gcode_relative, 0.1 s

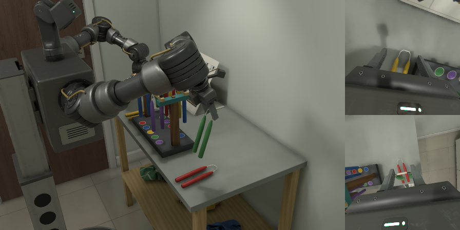R 489 -327 290, 37 0 -93, -1 -100 0, 42. L 559 303 62, 29 1 -96, 3 -100 -1, 81. Base. Camera -144 -1254 904, 40 78 -48, 88 -48 -4

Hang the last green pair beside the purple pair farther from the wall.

T1 G91 G1 X1.0 Y16.3 Z20.3 A0.3 B-4.2 C3.0 S33.5
